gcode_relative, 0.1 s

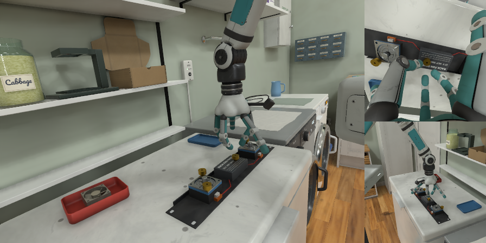R 490 175 86, 0 0 -100, 17 99 0, 27, tips 0 -22 146, 112 -36 129, 13 17 146, -13 17 147, -113 -37 129. Base. Camera -27 470 313, 94 -25 -24, -29 -95 -11

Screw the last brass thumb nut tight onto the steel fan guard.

G91 G1 X-0.4 Y0.6 Z-2.0 A0.0 B0.0 C1.1 S27.5
